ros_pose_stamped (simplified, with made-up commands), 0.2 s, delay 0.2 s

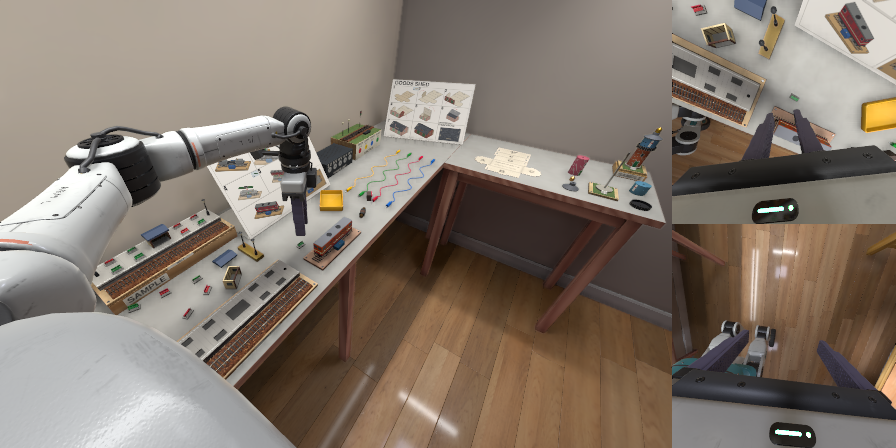R 345 -274 376, 0 0 -100, 0 -100 0, 128. L 524 456 103, 0 0 -100, 82 57 0, 37. Base. Head 37 39. Camera 138 52 553, 62 47 -63, 60 -80 0
right_pose: {position: {x: 0.3449, y: -0.2743, z: 0.3765}, orientation: {x: 1.000, y: 0.000, z: 0.000, w: 0.000}}
right_gripper: {position: 0.1280}
left_pose: {position: {x: 0.5243, y: 0.4561, z: 0.1032}, orientation: {x: 0.462, y: 0.887, z: 0.001, w: 0.000}}
left_gripper: {position: 0.0366}
base: {forward: 0.0000, left: 0.0000, turn_left: 0.000}
head: {pan: 0.649, tilt: 0.680}

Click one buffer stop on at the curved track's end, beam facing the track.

right_pose: {position: {x: 0.3448, y: -0.2742, z: 0.3765}, orientation: {x: 1.000, y: 0.000, z: 0.000, w: 0.000}}
left_pose: {position: {x: 0.5242, y: 0.4561, z: 0.1032}, orientation: {x: 0.462, y: 0.887, z: 0.001, w: 0.000}}
base: {forward: 0.1193, left: -0.0001, turn_left: -0.002}
head: {pan: 0.648, tilt: 0.679}
